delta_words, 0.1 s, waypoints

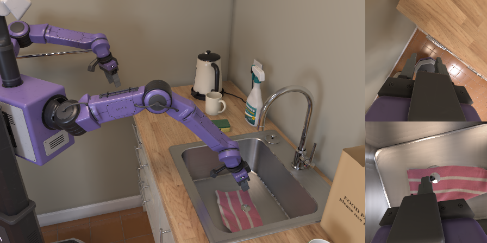R 251 921 1022, 39 91 11, 27 0 -96, 0. L -325 686 1498, 19 97 17, 66 0 -76, 50. Camera 1751, 0 52 86, 100 0 0

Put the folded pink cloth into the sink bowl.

R right 8 down 55 away 32 tipleft 3 L right 0 tipright 1
